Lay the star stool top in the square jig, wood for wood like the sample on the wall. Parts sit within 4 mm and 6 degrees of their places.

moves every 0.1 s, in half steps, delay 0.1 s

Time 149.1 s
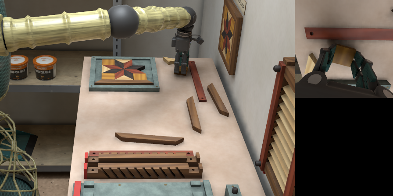C532 R543748726500600500477499403054e480660629

R476450504500494500500
R454458508500490500500
R435472511500488500500
R421486515500488502500
R413494517500486502500
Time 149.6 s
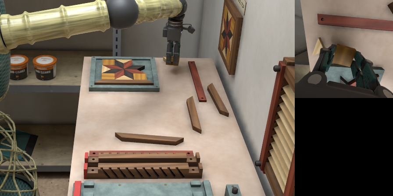C532 R529738729500600500486500401054e480648624

R409500518500486502500
R409500516500488500500
R413498515500488500500
R419500515500486502500
R435506513500488502500
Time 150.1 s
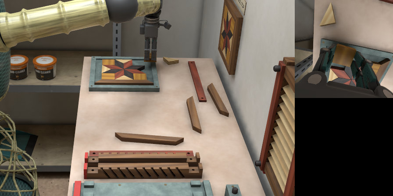C532 R507738733501600500498500400054e479643622

R451510510500490502500
R468510507500492502500
R484508503
hold
R498500500
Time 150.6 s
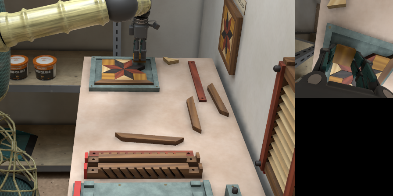C532 R497740735500600500505500400054e479643623

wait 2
R500510500
R498520500
R498522498
R498518498
R498514498
